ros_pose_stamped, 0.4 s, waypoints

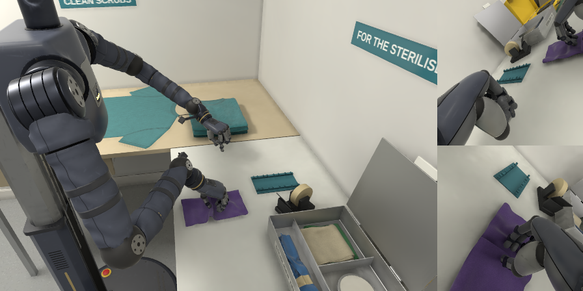R 420 -82 865, -1 0 -100, 100 -4 -1, 13, tips 15 33 123, 21 60 125, 4 62 125, -12 57 122, -28 59 109. L 529 165 920, 20 -32 -93, -51 77 -38, 0, tips 21 -44 80, 18 -47 124, 6 -44 74, -10 -40 66, -22 -39 60. Base. Camera 236 -794 1611, 23 80 -56, 96 -28 -1
right_pose: {position: {x: 0.4203, y: -0.0822, z: 0.8649}, orientation: {x: -0.720, y: -0.694, z: 0.002, w: 0.004}}
right_gripper: {position: 0.0130}
right_thumb: {thumb_x: 0.0153, thumb_y: 0.0328, thumb_z: 0.1235}
right_index: {index_x: 0.0209, index_y: 0.0599, index_z: 0.1247}
right_middle: {middle_x: 0.0040, middle_y: 0.0617, middle_z: 0.1245}
right_ring: {ring_x: -0.0125, ring_y: 0.0571, ring_z: 0.1219}
right_little: {little_x: -0.0279, little_y: 0.0590, little_z: 0.1089}
left_pose: {position: {x: 0.5286, y: 0.1654, z: 0.9200}, orientation: {x: -0.280, y: 0.940, z: -0.185, w: 0.054}}
left_gripper: {position: 0.0000}
left_thumb: {thumb_x: 0.0214, thumb_y: -0.0441, thumb_z: 0.0804}
left_index: {index_x: 0.0176, index_y: -0.0469, index_z: 0.1242}
left_middle: {middle_x: 0.0059, middle_y: -0.0436, middle_z: 0.0743}
left_ring: {ring_x: -0.0103, ring_y: -0.0404, ring_z: 0.0661}
left_little: {little_x: -0.0221, little_y: -0.0387, little_z: 0.0599}
base: {forward: 0.0000, left: 0.0000, turn_left: 0.000}

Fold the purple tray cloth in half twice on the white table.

right_pose: {position: {x: 0.4230, y: -0.0831, z: 0.8626}, orientation: {x: -0.720, y: -0.694, z: 0.005, w: 0.006}}
right_gripper: {position: 0.0000}
right_thumb: {thumb_x: 0.0154, thumb_y: 0.0396, thumb_z: 0.1225}
right_index: {index_x: 0.0209, index_y: 0.0569, index_z: 0.1247}
right_middle: {middle_x: 0.0040, middle_y: 0.0597, middle_z: 0.1245}
right_ring: {ring_x: -0.0125, ring_y: 0.0561, ring_z: 0.1219}
right_little: {little_x: -0.0279, little_y: 0.0580, little_z: 0.1089}
left_pose: {position: {x: 0.5289, y: 0.1652, z: 0.9200}, orientation: {x: -0.280, y: 0.940, z: -0.185, w: 0.054}}
left_thumb: {thumb_x: 0.0214, thumb_y: -0.0442, thumb_z: 0.0805}
left_index: {index_x: 0.0169, index_y: -0.0470, index_z: 0.1243}
left_middle: {middle_x: 0.0060, middle_y: -0.0436, middle_z: 0.0743}
left_ring: {ring_x: -0.0103, ring_y: -0.0404, ring_z: 0.0660}
left_little: {little_x: -0.0216, little_y: -0.0387, little_z: 0.0603}
